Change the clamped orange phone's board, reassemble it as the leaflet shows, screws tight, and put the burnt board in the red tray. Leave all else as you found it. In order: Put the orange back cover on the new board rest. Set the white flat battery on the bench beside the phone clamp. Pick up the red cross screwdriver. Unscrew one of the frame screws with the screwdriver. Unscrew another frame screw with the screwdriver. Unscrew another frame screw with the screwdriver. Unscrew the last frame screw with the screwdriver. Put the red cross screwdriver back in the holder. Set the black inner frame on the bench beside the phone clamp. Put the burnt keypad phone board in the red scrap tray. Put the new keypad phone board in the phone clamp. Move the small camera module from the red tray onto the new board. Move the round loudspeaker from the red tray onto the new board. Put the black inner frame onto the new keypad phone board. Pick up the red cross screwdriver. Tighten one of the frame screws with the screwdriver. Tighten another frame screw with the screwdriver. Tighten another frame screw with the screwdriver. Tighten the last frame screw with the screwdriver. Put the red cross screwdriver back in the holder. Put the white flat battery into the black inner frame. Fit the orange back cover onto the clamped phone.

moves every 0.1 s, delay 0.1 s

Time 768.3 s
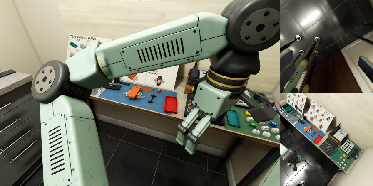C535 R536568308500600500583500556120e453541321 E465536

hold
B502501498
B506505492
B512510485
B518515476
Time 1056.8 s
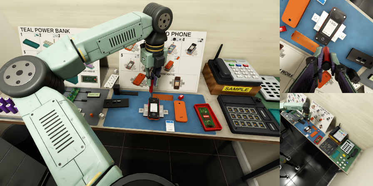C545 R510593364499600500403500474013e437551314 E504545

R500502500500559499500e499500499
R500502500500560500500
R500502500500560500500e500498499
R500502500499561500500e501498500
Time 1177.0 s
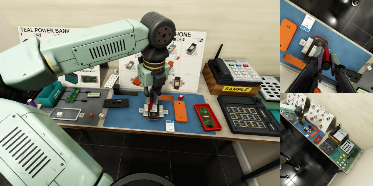C545 R508592339500600500415500447013e428542297 E504545

R501500500500445500500e501502502
R501501501500465500500
R500502501500486500500
R500503500
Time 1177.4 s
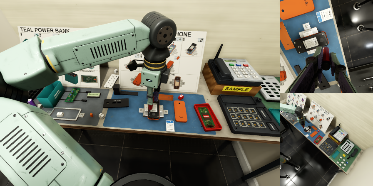C545 R508592339500600500462500407013e428542298 E504545

R500505499
R500504500e499504502
Re499504502
hold
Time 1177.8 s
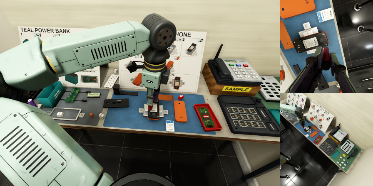C545 R508593339500600500463500407013e428542298 E504545

hold
R500503500500521500500
R499503499500541500500
R499503499500551500500
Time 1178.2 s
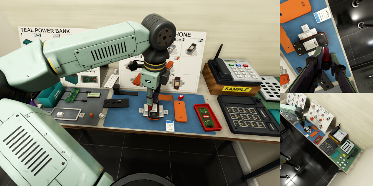C545 R508593339500600500446500416013e428544299 E504545

R499503500499552500500e497519508
R499503500499552500500e499511505
R499503500499551500500e499499498
R499503499500539500500
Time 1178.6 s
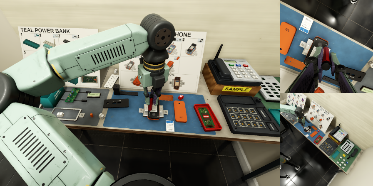C545 R507593339500600500404500473013e427551302 E504545

R499503500500524500500
R500503500500516500500
R500503500499515500500
R500503500499515501500e499503502
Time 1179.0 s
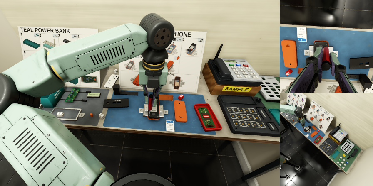C545 R507593339500600501400500507013e427552302 E504545

R500503500499515500500e500495498
R500503500500515500500e500489494
R499503499500515500500
R500503500500515500500
